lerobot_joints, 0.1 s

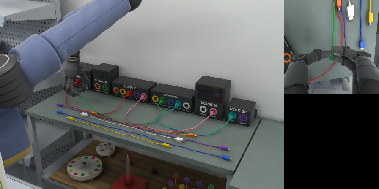R joints 110 4 -114 106 -64 13 17, 633 155 60, 0 0 -100, -100 9 0, 3, tips 0 -14 158, 15 10 160, -15 13 161. Torso joints 675. Base. Camera -396 -1181 824, 68 60 -42, 65 -76 -2
{"j1.pos": 109.7, "j2.pos": 3.5, "j3.pos": -113.6, "j4.pos": 106.1, "j5.pos": -63.6, "j6.pos": 12.8, "j7.pos": 16.6, "grip.pos": 2, "thumb_x.pos": 0.0, "thumb_y.pos": -13.9, "thumb_z.pos": 158.5, "index_x.pos": 15.2, "index_y.pos": 9.9, "index_z.pos": 160.1, "middle_x.pos": -15.2, "middle_y.pos": 13.0, "middle_z.pos": 160.8, "t1.pos": 675.1, "forward.pos": 0.0, "left.pos": 0.0, "turn_left.pos": 0.0}

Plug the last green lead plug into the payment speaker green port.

{"j1.pos": 109.8, "j2.pos": 3.8, "j3.pos": -113.2, "j4.pos": 105.1, "j5.pos": -65.0, "j6.pos": 13.3, "j7.pos": 24.3, "grip.pos": 0, "thumb_x.pos": 0.0, "thumb_y.pos": 8.6, "thumb_z.pos": 142.4, "index_x.pos": 15.2, "index_y.pos": -7.7, "index_z.pos": 148.1, "middle_x.pos": -15.2, "middle_y.pos": -7.5, "middle_z.pos": 148.4, "t1.pos": 674.4, "forward.pos": 0.1, "left.pos": 0.0, "turn_left.pos": 0.0}
